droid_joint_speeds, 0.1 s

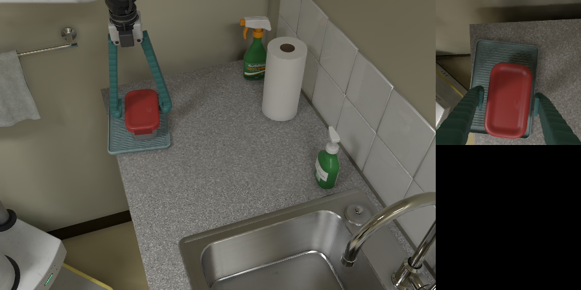R joints -59 3 104 5 71 -68, 344 533 79, -5 8 -100, 82 57 0, 114. Torso joints 175. Camera 979 -234 955, -31 61 -73, 90 45 0

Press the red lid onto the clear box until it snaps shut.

[0.00, -0.02, -0.12, 0.00, 0.14, 0.01, 0.21, 0.001]
